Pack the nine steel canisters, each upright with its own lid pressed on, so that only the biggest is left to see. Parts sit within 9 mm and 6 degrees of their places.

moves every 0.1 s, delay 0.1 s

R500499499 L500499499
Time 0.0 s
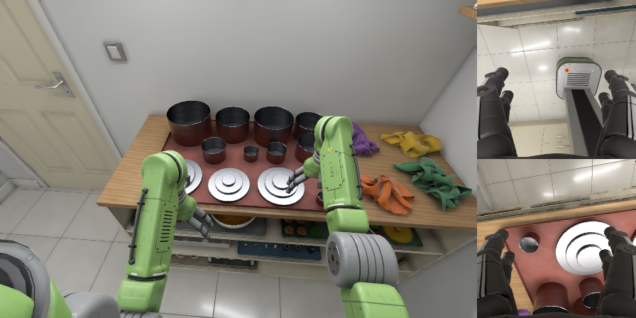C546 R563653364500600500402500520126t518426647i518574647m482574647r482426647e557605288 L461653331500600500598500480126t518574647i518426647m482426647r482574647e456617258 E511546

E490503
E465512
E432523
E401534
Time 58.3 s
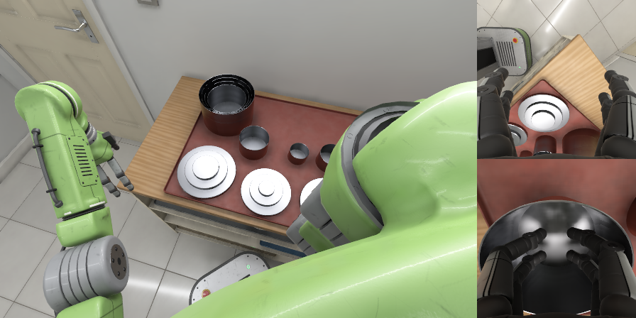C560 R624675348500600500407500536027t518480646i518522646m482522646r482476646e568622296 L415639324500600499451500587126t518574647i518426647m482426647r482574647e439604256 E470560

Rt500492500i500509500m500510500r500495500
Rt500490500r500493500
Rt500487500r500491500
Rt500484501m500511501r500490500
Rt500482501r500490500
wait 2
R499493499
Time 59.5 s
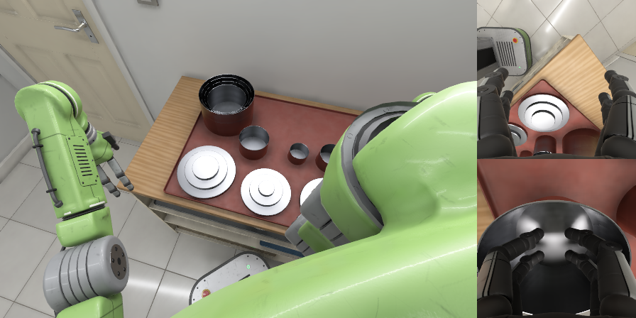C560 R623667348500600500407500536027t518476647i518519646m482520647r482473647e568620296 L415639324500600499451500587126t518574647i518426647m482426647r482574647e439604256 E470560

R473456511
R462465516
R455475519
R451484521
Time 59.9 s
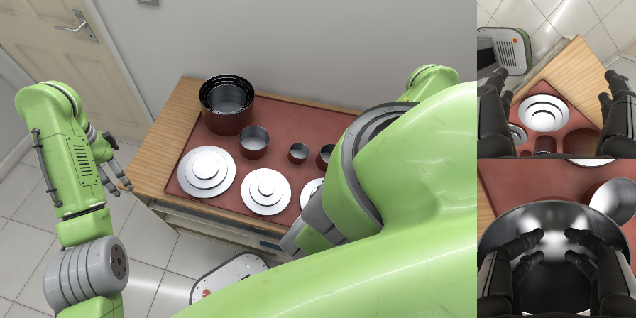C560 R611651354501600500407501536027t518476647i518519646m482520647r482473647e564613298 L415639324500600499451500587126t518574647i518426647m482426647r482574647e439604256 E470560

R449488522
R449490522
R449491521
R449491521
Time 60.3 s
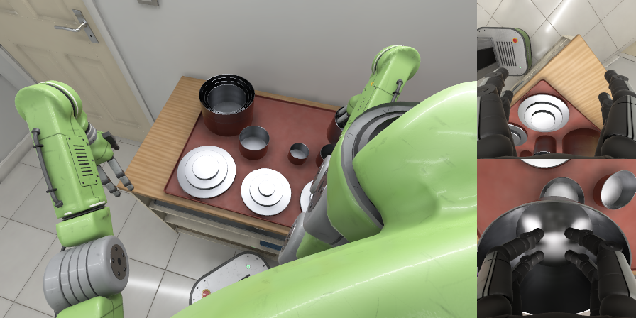C560 R590647364501600500407501536027t518476647i518519646m482520647r482473647e556611300 L415639324500600499451500587126t518574647i518426647m482426647r482574647e439604256 E470560

R449491521
R449491521
R450491521
R450490522
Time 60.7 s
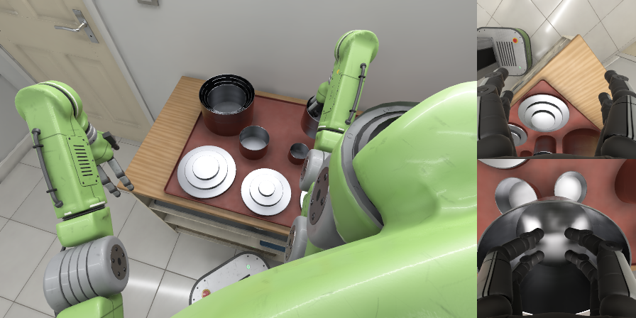C560 R566643374501600499407501536027t518476647i518519646m482520647r482473647e547608305 L415639324500600499451500587126t518574647i518426647m482426647r482574647e439604256 E470560

R450490521
R449491521
R449491521
R449490521
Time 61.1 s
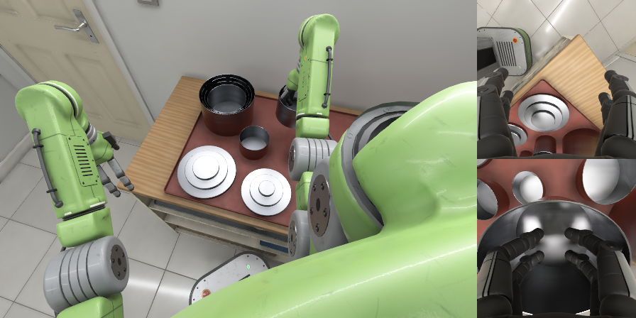C560 R547640383501600499407501536027t518476647i518519646m482520647r482473647e542605310 L415639324500600500451500587126t518574647i518426647m482426647r482574647e439604256 E470560

R450490521
R450490521
R450490521
R450490521
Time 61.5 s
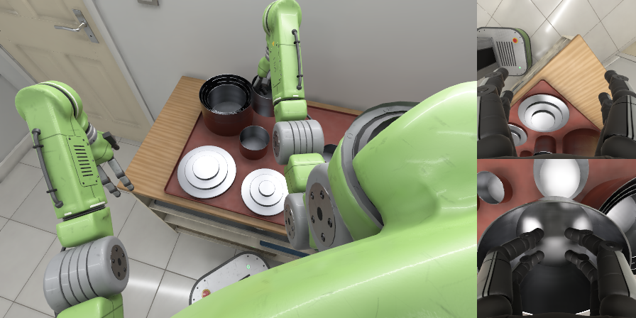C560 R525637393501600499407501536027t518476647i518519646m482520647r482473647e534602320 L415639323500600500451500587126t518574647i518426647m482426647r482574647e439604256 E470560

R450490521
R450490521
R452491521
R456496519
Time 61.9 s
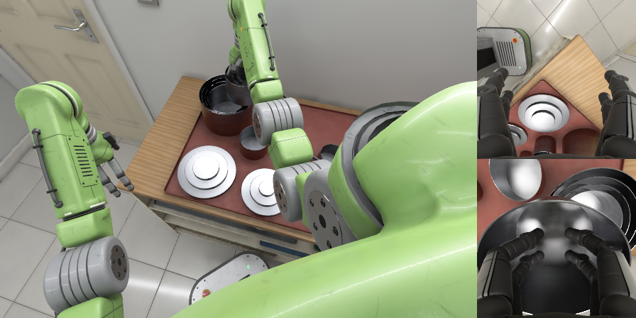C560 R501633403501600499407501536027t518476647i518519646m482520647r482473647e521596334 L415639323500600500451500587126t518574647i518426647m482426647r482574647e440604255 E470560

R464502515
R479508508
R492510503
R500507499
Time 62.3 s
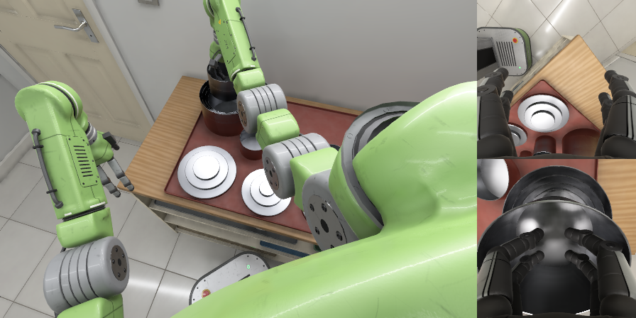C560 R491637408500600499407501536027t518476647i518519646m482520647r482473647e515596338 L415639323500600500451500587126t518574647i518426647m482426647r482574647e440604255 E470560

hold
R502499498
hold
hold
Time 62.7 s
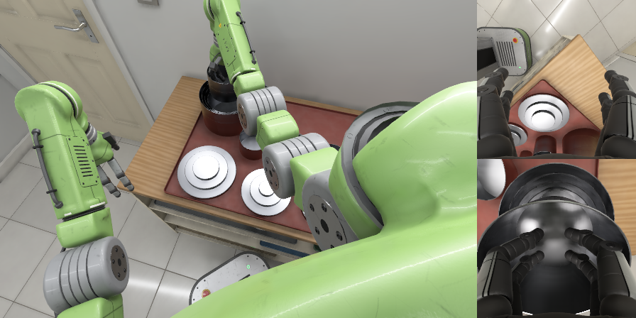C560 R491637408500600500407500536027t518476647i518519646m482520647r482473647e515597338 L415639323500600500451500587126t518574647i518426647m482426647r482574647e440604255 E470560

hold
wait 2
Re502480495
R501497497
hold
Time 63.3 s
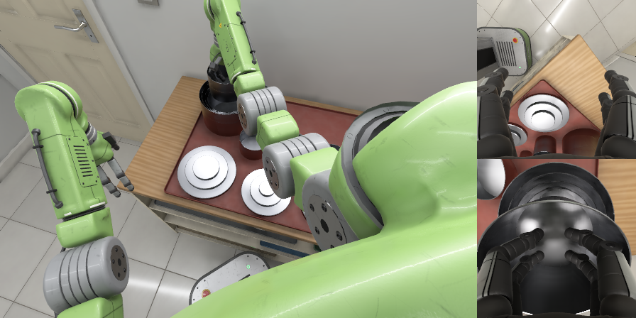C560 R491637408500600500407500536027t518476647i518519646m482520647r482473647e515597338 L415639323500600500451500587126t518574647i518426647m482426647r482574647e440604255 E470560

hold
Re502480495
Re502480495
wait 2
R499502498
R498507499
R498515499
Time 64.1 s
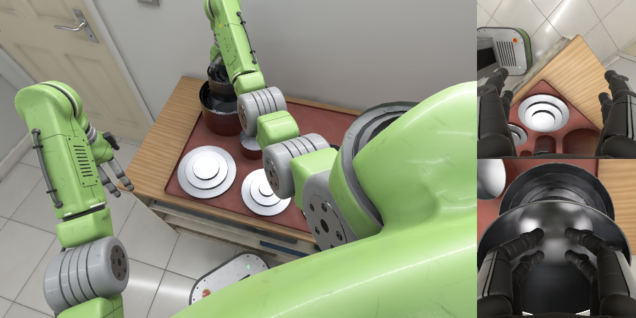C560 R491638408500600500407500536027t518476647i518519646m482520647r482473647e515597338 L415639323500600500451500587126t518574647i518426647m482426647r482574647e440604255 E470560

R499523499
R500532498
R500537498
R501538498
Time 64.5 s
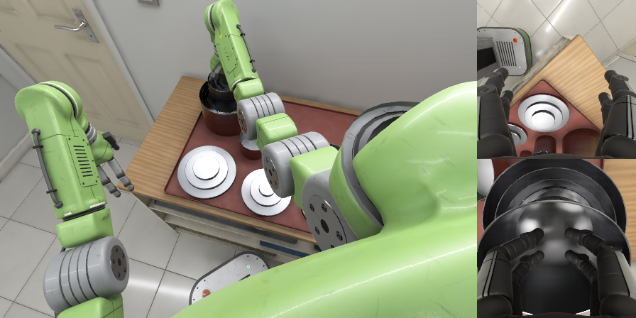C560 R491648408500600500407500536027t518476647i518519646m482520647r482473647e515601337 L415639323500600500451500587126t518574647i518426647m482426647r482574647e440604255 E470560

R501536498
R501530498
R500523497501500500500
R500516498
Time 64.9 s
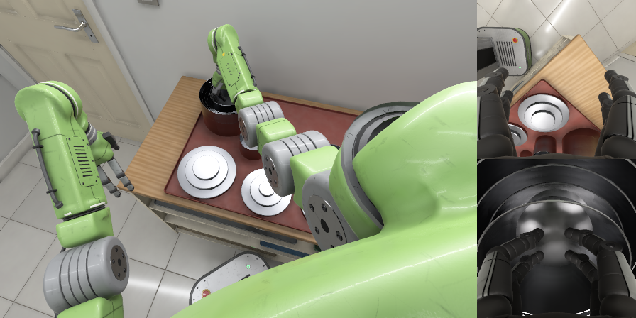C560 R491664408500600499407500536027t518476647i518519646m482520647r482473647e516606335 L415639323500600500451500587126t518574647i518426647m482426647r482574647e440604255 E470560

R500511498
R500507498
R500505498
R500502498
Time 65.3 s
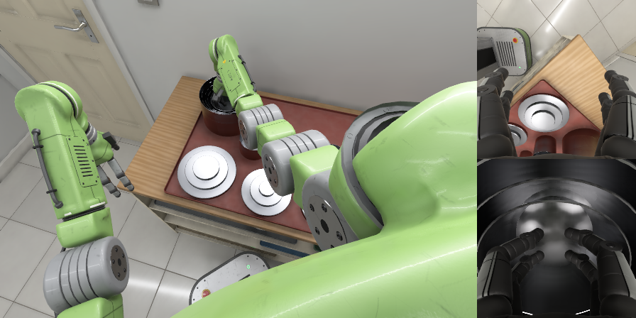C560 R490670408500600500407500536027t518476647i518519646m482520647r482473647e516607335 L415639323500600500451500587126t518574647i518426647m482426647r482574647e440604255 E470560

hold
hold
Rt500505500i500501501m500499500r500505500
hold
hold
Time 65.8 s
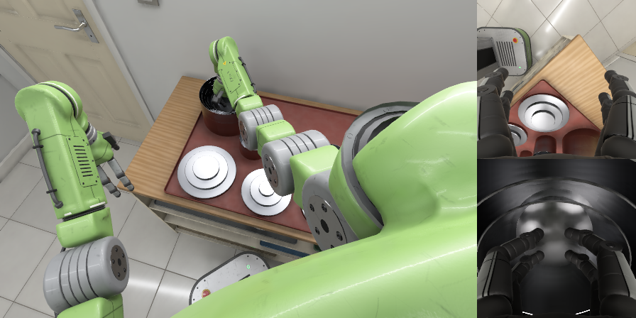C560 R490671408500600500407500536027t518476647i518519646m482520647r482473647e516608335 L415639323500600500451500587126t518574647i518426647m482426647r482574647e440604255 E470560

R500499499i500499500r500505500
hold
hold
Rm500501500
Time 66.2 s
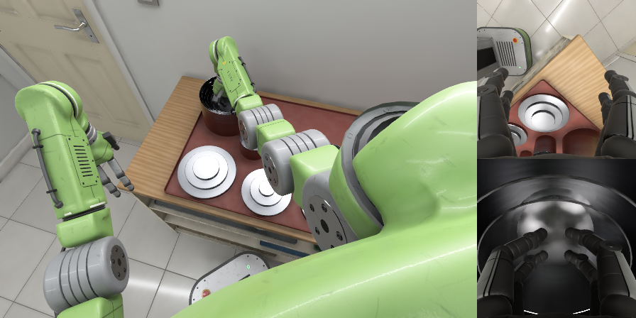C560 R490671409500600500407500536023t518480647i518520647m482519646r482480647e516607335 L415639323500600500451500587126t518574647i518426647m482426647r482574647e440604255 E470560

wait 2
R501494498
R501488498
R500477498
R500469498
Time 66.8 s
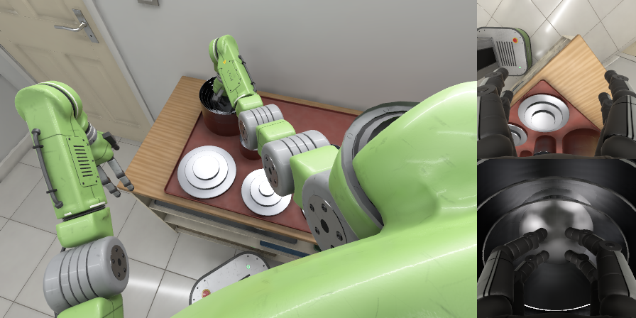C560 R491668408500600500407500536023t518480647i518520647m482520647r482481646e516607335 L415639323500600500451500587126t518574647i518426647m482426647r482574647e440604255 E470560

R500464498
R500465498
R500473499
R500483499
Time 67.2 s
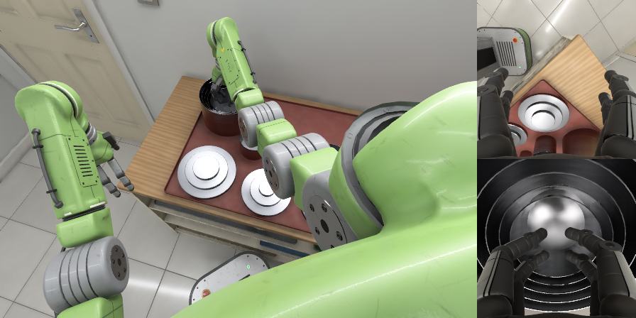C560 R490655408500600501407500536023t518480647i518520647m482520647r482481646e516605335 L415639323500600500451500587126t518574647i518426647m482426647r482574647e440604256 E470560

hold
hold
hold
R501498498
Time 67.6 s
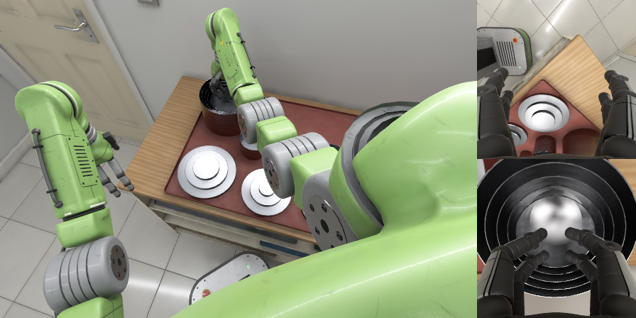C560 R490651408500600500407500536023t518480647i518520647m482520647r482481646e515603336 L415639323500600500451500587126t518574647i518426647m482426647r482574647e440604255 E470560

hold
R500493498e499494501 L500494498e499495501
R500486498e499486501 L500486499e499487501
R500479499e499479501 L500479499e499481502
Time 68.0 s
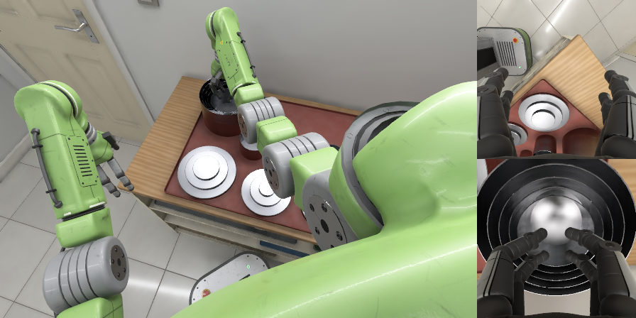C560 R490650408500600500407500536023t518480647i518520647m482520647r482481646e515603336 L415639323500600500451500587126t518574647i518426647m482426647r482574647e440603255 E470560

R501479498e500478501 L500479498e499480501
R501482498e500481501 L500483498e499483501
R500490498e499488501 L500491498
L500497499
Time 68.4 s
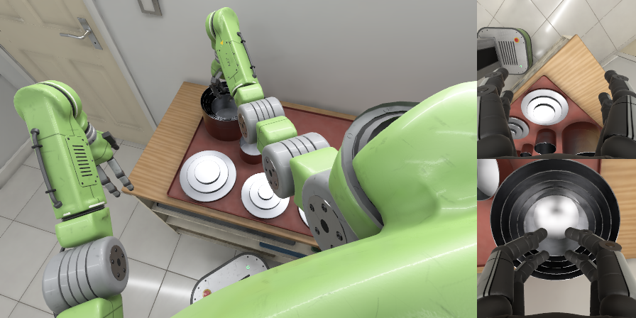C560 R491651409500600500407500536023t518480647i518520647m482520647r482481646e515603336 L415639323500600500451500587126t518574647i518426647m482426647r482574647e440604256 E470560

hold
hold
hold
hold
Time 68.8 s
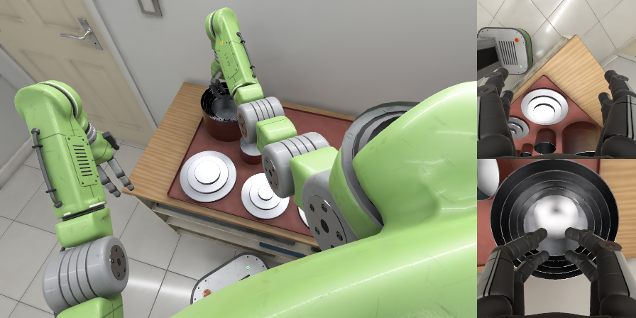C560 R490651408500600500407500536023t518480647i518520647m482520647r482481646e515603336 L415639323500600499451501587126t518574647i518426647m482426647r482574647e440604255 E470560

B502504495
B506513486
B512524474
B518533463
B523542453
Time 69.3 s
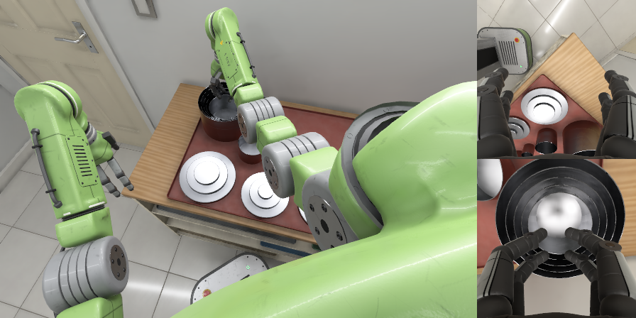C560 R489651408500600500407499536023t518480647i518520647m482520647r482481646e512603336 L414639323500600500451500587126t518574647i518426647m482426647r482574647e437604255 E470560

B527549445
B530554439
B532557435
B533557434
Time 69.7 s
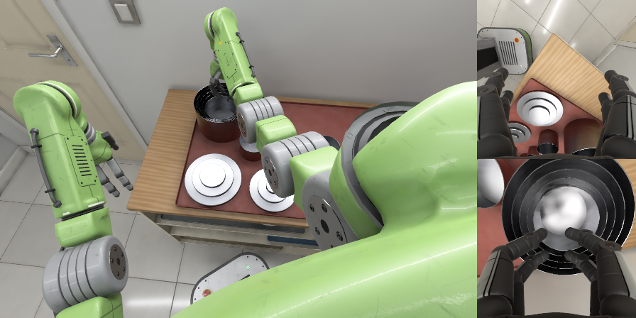C560 R490651409500600500407500536023t518480647i518520647m482520647r482481646e514603336 L415639324500600500451500587126t518574647i518426647m482426647r482574647e437604258 E470560

L502499499 B532556434
B531554437
B528550443
B524544451
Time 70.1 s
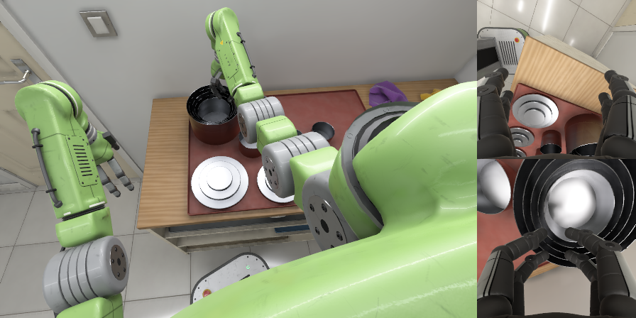C560 R491651409500600500407500536023t518480647i518520647m482520647r482481646e515603336 L415639324500600500451501587126t518574647i518426647m482426647r482574647e438604257 E470560

B519536459
B514527469
B509517481
hold
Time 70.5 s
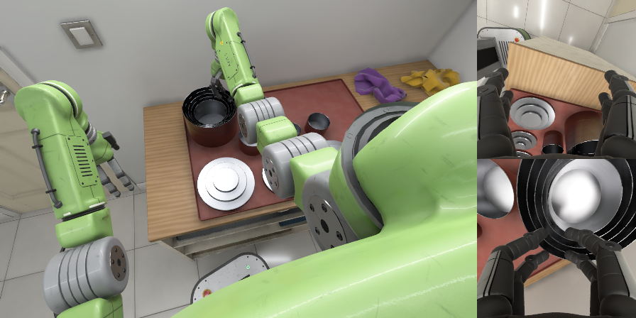C560 R491651408500600500407500536023t518480647i518520647m482520647r482481646e517603336 L416639323501600500451501587126t518574647i518426647m482426647r482574647e442603255 E470560

hold
hold
hold
hold
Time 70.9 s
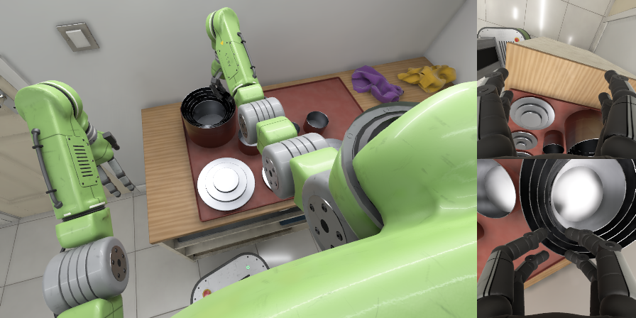C560 R491651408500600500407500536023t518480647i518520647m482520647r482481646e515603336 L415639323500600500451500587126t518574647i518426647m482426647r482574647e440604255 E470560

hold
hold
hold
hold
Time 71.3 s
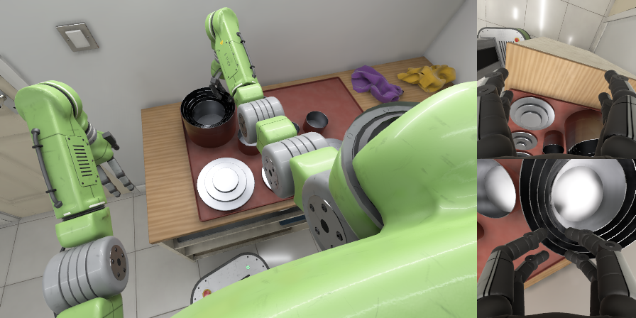C560 R491651408500600500407500536023t518480647i518520647m482520647r482481646e516603336 L415639323500600499451501587126t518574647i518426647m482426647r482574647e440604255 E470560

hold
R501498498
R502494496t500494500i500506500m500505500r500494500
R505490492t500489500i500511500m500511500r500488500
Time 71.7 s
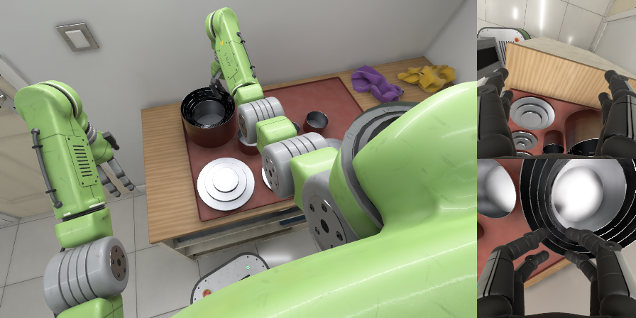C560 R490651408500600500407500536023t518480647i518520647m482520647r482481646e515603336 L415639323500600500451500587126t518574647i518426647m482426647r482574647e440604255 E470560

R515494481t500484500i500516500m500516500r500484500
R526500469t500484500i500517500m500517500r500483500
R534504460
R537505456
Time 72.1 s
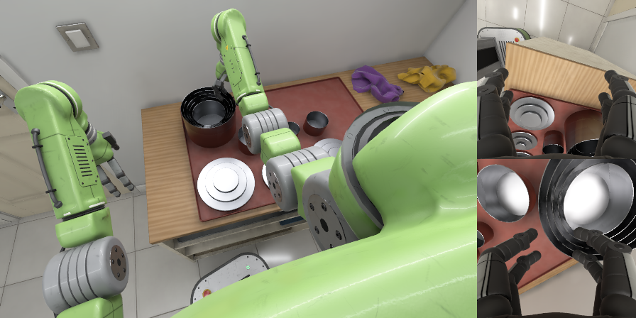C560 R497649401500600501407500536054t518464647i518534647m482534647r482466647e519609330 L415639323500600499451501587126t518574647i518426647m482426647r482574647e440604255 E470560

R537507455
R538507456
R538507456
R537506456
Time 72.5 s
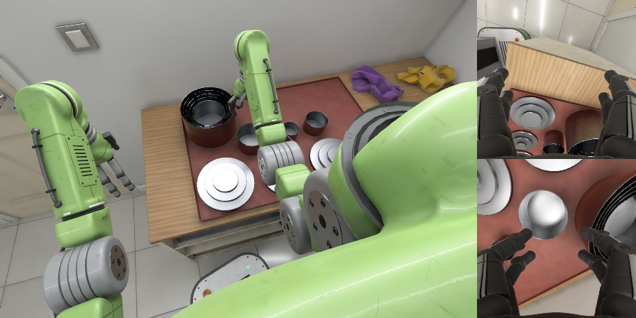C560 R514652381499600501407499536066t518459647i518541647m482541647r482459647e530618308 L415639323500600499451501587126t518574647i518426647m482426647r482574647e439604256 E470560

R537506456
R538507456
R538508456
R537510457
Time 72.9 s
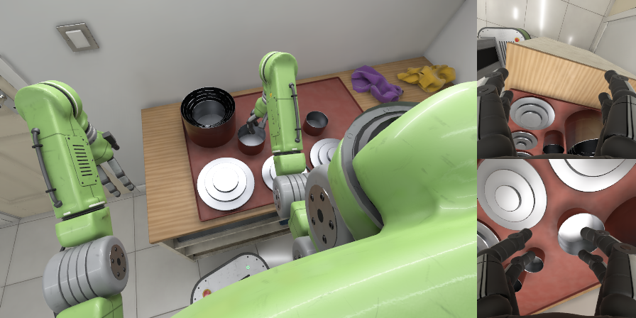C560 R528654366499600501407499536066t518459647i518541647m482541647r482459647e536620293 L415639324500600499451501587126t518574647i518426647m482426647r482574647e439604256 E470560

R535518459
R531528463
R523537473
R514540484
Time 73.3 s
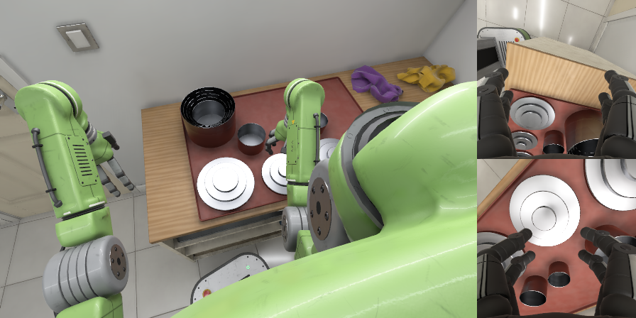C560 R543664348500600501407499536066t518459647i518541647m482541647r482459647e538629274 L415639324500600500451500587126t518574647i518426647m482426647r482574647e439604256 E470560

R506531492
R502520496
R501509498
hold
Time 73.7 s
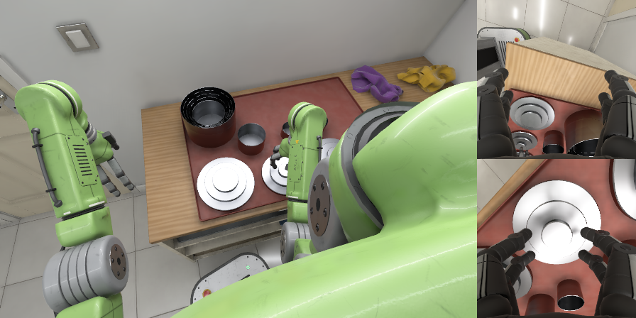C560 R546675344500600500407500536066t518459647i518541647m482541647r482459647e538634270 L415639324500600499451500587126t518574647i518426647m482426647r482574647e439604256 E470560

R500499499500500500500
hold
hold
hold
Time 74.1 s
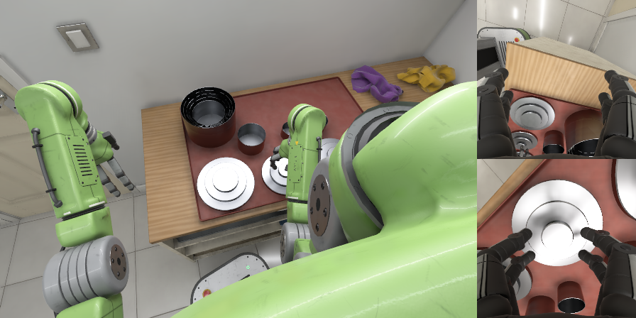C560 R546676345500600500407500536066t518459647i518541647m482541647r482459647e538634271 L415639324500600500451500587126t518574647i518426647m482426647r482574647e439604256 E470560

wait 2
R499500499
hold
R500500500
hold
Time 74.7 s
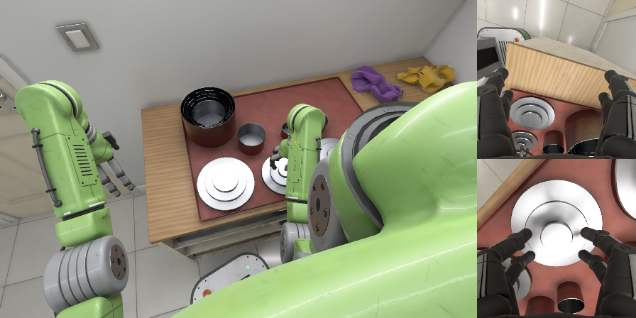C560 R545676345500600500407500536066t518459647i518541647m482541647r482459647e538634271 L415639324500600500451500587126t518574647i518426647m482426647r482574647e439604256 E470560

hold
R500502499t500503500i500497500m500497500r500503500
R500505499t500505500i500495500m500495500r500505500
R499510499m500495500r500505500
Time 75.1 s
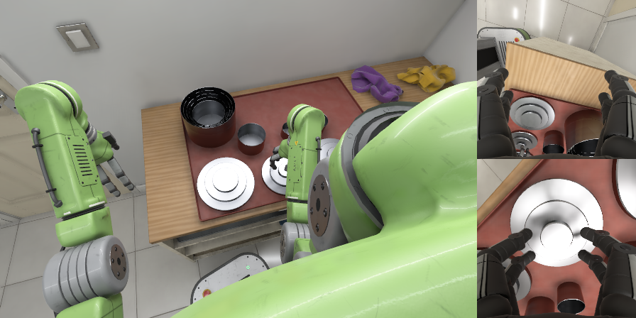C560 R546677345500600500407500536061t518462647i518539647m482539647r482461647e538635271 L415639324500600500451500587126t518574647i518426647m482426647r482574647e439604256 E470560

R499513499t500505500i500495500m500495500r500505500
R500512498t500505500i500495500m500495500r500505500
R501508499t500506500i500495500m500495500r500505500
R500503499t500506500i500495500m500495500r500505500
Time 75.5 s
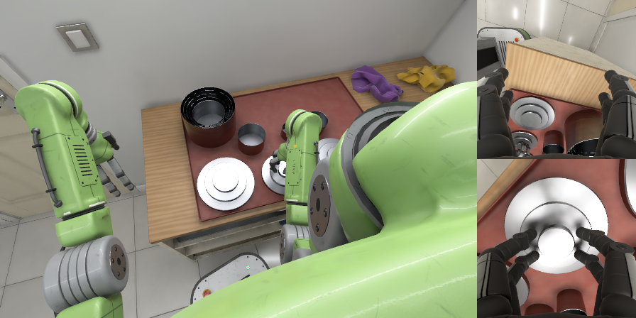C560 R545682345500600500407500536051t518467647i518534647m482534647r482466647e538636270 L415639324500600500451500587126t518574647i518426647m482426647r482574647e439604256 E470560

Rt500506500i500495500m500495500r500505500
Rt500506500i500495500m500495500r500505500
Rt500501500i500494500m500499500r500505500
Rt500501499i500499500r500501500
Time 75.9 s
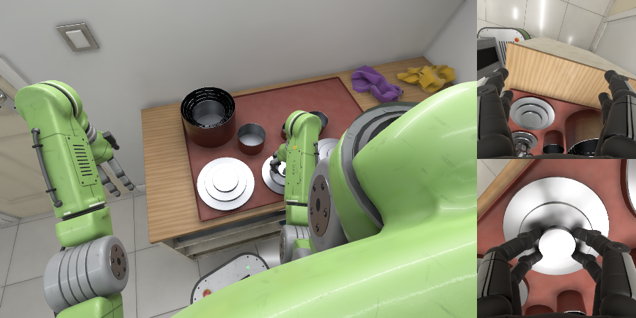C560 R545682345500600500407500536042t518472648i518530647m482530647r482471647e538636270 L415639324500600500451500587126t518574647i518426647m482426647r482574647e439604256 E470560

Rt500507498i500493498m500492498r500506498
Rt500512496i500487496m500486496r500512496
Rt500515496i500481495m500481495r500517495
Ri500482495
hold
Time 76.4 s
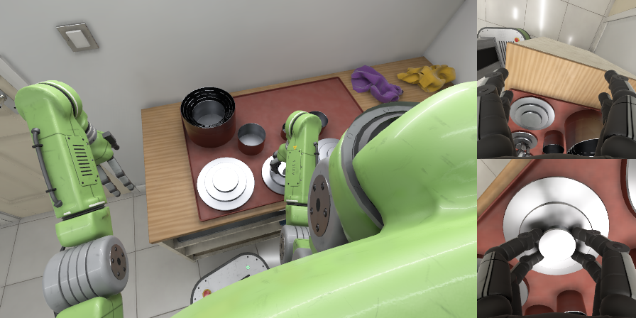C560 R545682345500600500407500536038t519474646i518528647m482529646r482473646e538636270 L415639324500600500451500587126t518574647i518426647m482426647r482574647e439604256 E470560

R500498499
R501493499
R503487499
R515483501501500500500
R530482503502500499500
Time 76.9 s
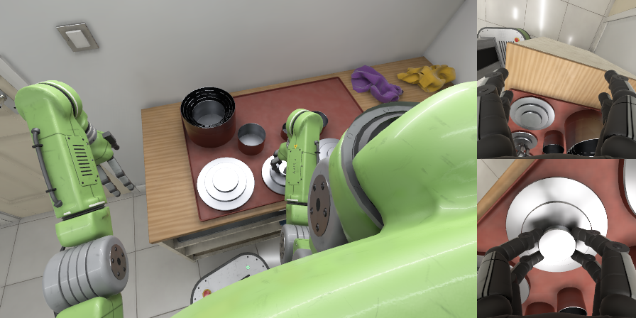C560 R546680345500600500407500536038t519474646i518528647m482529646r482473646e538636270 L415639324500600500451500587126t518574647i518426647m482426647r482574647e439604256 E470560

R544488504502500499500
R552495505503500499500
R556499506504500498500
R557500506504500498500
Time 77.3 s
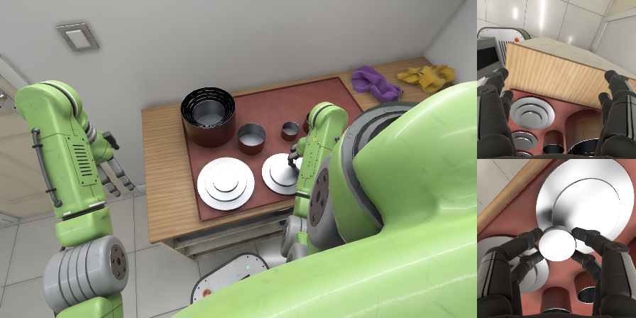C560 R566675348501600504407499536038t519474646i518528647m482529646r482473646e541634276 L415639324500600500451500587126t518574647i518426647m482426647r482574647e439604256 E470560

R557500506503500498500
R556499506503500498500
R556499506504500498500
R557499506504500497500
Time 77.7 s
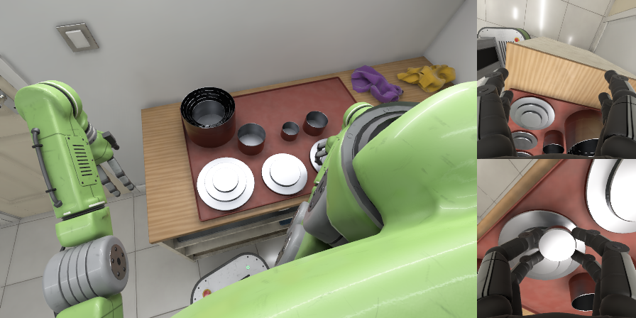C560 R590675350502600509407499536038t519474646i518528647m482529646r482473646e549633284 L415639324500600500451500587126t518574647i518426647m482426647r482574647e439604256 E470560

R557499506504500497500
R556499506504500498500
R556499506504501498500
R555499506504500497500
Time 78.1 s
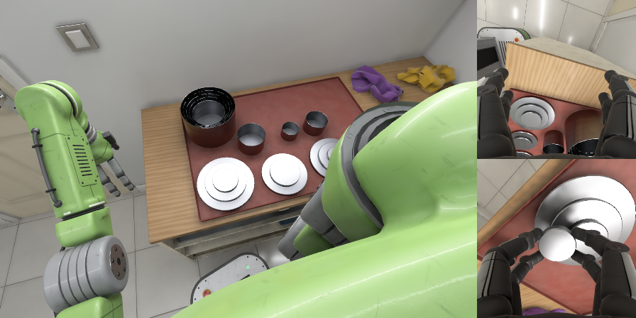C560 R614675353504599514407499536038t519474646i518528647m482529646r482473646e561631291 L415639324500600500451500587126t518574647i518426647m482426647r482574647e439604256 E470560

R551498505504500497500
R545498505
R533498504502500499500
R521499502502500499500
